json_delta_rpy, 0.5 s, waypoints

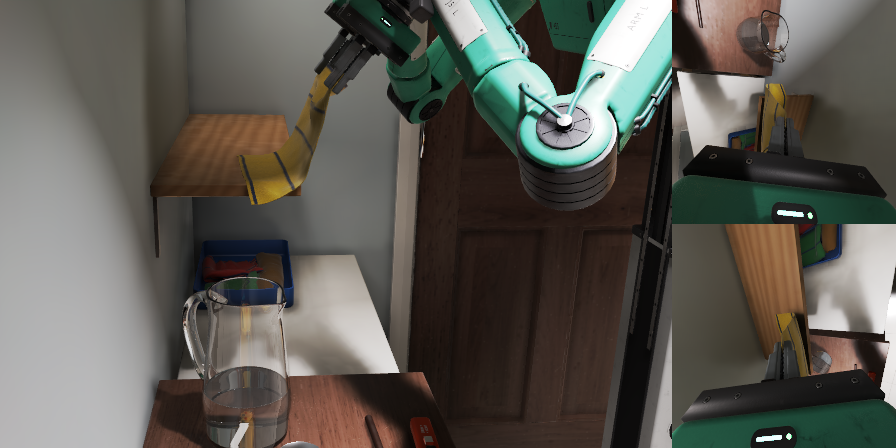R 530 -76 500, 61 -1 -80, -80 0 -61, 2. L 531 129 502, 61 0 -79, 79 0 61, 2. Base. Camera 639 1175 618, -10 -95 -30, -99 10 2

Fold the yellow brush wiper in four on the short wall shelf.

{"right": {"position": {"x": 1.0, "y": -15.1, "z": 4.9}, "rotation": {"roll": 0.0, "pitch": -0.8, "yaw": 0.0}, "grip": 0.03}, "left": {"position": {"x": -0.6, "y": -12.4, "z": -2.0}, "rotation": {"roll": 0.0, "pitch": 0.1, "yaw": 0.5}, "grip": 0.03}, "base": {"forward": 0.0, "left": -0.1, "turn_left": 0.0}}
